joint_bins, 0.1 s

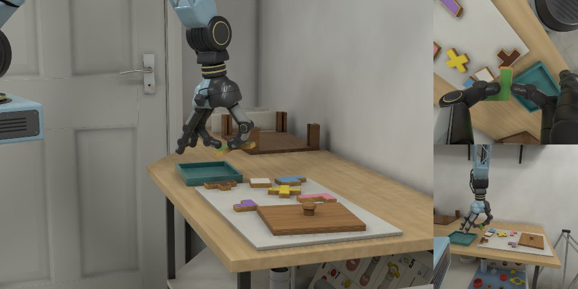R joints 45 31 29 123 145 -25 75, 598 -197 106, 13 -4 -99, -44 89 -10, 17, tips 0 -22 158, 30 112 167, 0 19 160, -30 112 167. Torso joints 503. Camera -336 -1556 438, 55 81 -19, 83 -56 -1

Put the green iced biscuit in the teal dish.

126 131 130 125 129 124 149 4 128 128 128 128 128 128 128 128 128 128 128 128 128
